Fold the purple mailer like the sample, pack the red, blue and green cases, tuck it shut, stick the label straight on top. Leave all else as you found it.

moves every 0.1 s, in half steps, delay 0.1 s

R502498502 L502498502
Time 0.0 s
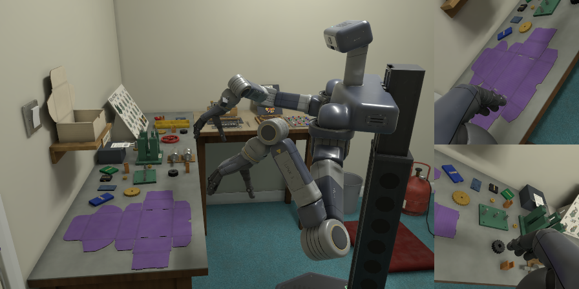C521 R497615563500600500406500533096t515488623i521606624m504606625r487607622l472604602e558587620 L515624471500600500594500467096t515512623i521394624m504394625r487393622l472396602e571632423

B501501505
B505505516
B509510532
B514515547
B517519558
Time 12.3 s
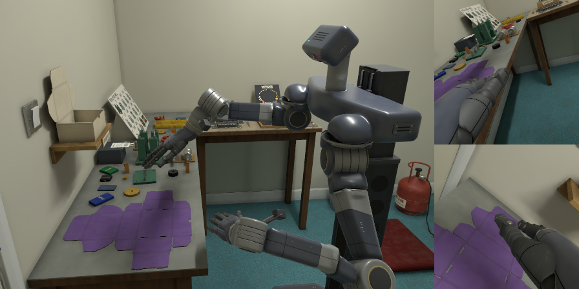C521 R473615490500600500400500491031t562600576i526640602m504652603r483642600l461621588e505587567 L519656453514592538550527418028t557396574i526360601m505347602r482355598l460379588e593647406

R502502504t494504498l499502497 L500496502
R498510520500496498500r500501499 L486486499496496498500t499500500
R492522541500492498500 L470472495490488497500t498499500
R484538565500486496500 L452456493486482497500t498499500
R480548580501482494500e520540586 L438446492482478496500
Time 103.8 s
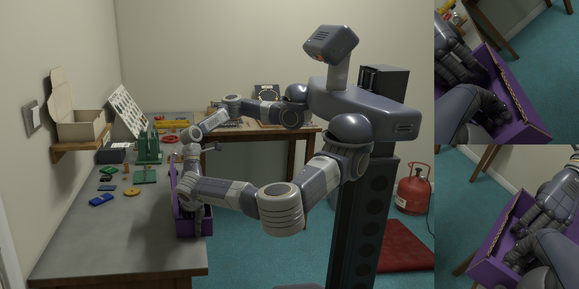C521 R486659519499600500510500400017t515536623i521568626m504568626r487567621l472564609e521595608 L488664482500600498504498400049t515486624i521423625m504421625r488421621l472418609e538596402

Rt502518493i500485496m500492497r500498500
Li500506500
Rt502519492i499484495m500491497r500497499 Li500505500
Rt502521491 Li500503500
Rt502523490i499483494m500490496l500499500 Li500502500
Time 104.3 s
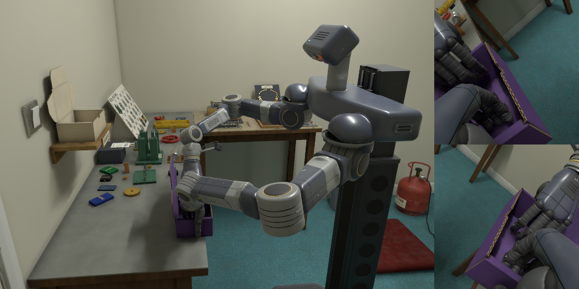C521 R486659519499600500510500400016t516536623i521567626m504567626r487566621l472563609e521595608 L488664482500600498504498400048t515486624i522425625m504420625r488421621l472418609e537596402

Lm500498502
Rt503524489i500482494m501489496 Li499501500
Rt503525489 Li499500500
Li499499500
R500498496494500499500m500494498r500498500l501499500 Li499498500
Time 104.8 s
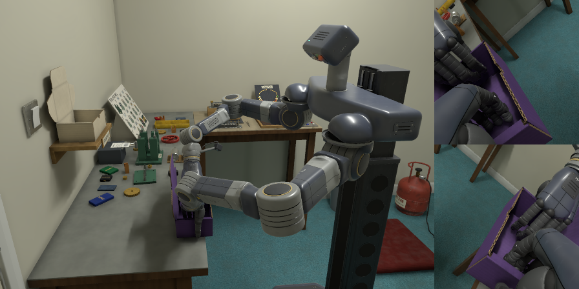C521 R485659520500600500510500400004t516541621i521560624m504561623r487564620l472563609e521595609 L488664482500600498504498400048t515486624i521425625m504420625r488421621l472418609e538596402

R500496496488500499500t502521490i499488496m500495499l501498500 Li499497501
R500496498484500498500 Li499496501
R500496498484500498500t502522489i499487496m500494498r500498500l500498500
R500494496488500499500i500486496m500493498 Lt500498501i500495501
Rt503522489i500486495l500497499 Li500494501m500499503
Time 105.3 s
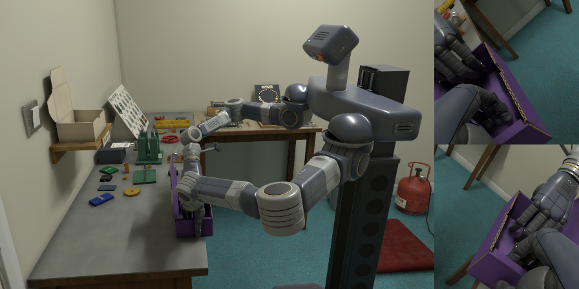C521 R485659520500600491510491401004t515542621i520560624m504561624r487562621l472562610e524600611 L488664482500600498504498400048t515485624i521424625m504420625r488421621l472418609e538596402

Rt503523489r500498500
R501496494498500500500 Li500493501
Li499493501
Lt500499499i499492500m500500502
Ri499487495r501498499l501498500
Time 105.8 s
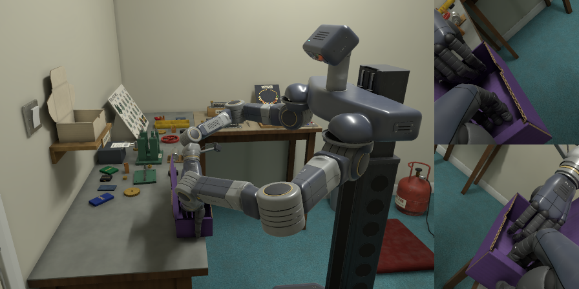C521 R485659520501599488510488401004t515541622i521560625m504560625r487561621l472561609e525602612 L488664482500600498504498400048t515485625i521423626m504419626r488421621l472418609e538596402

Lt500500499i500492500m501501502
hold
L503518492i500494501
L505512492i500494501m500501502
R496496496 L499508492
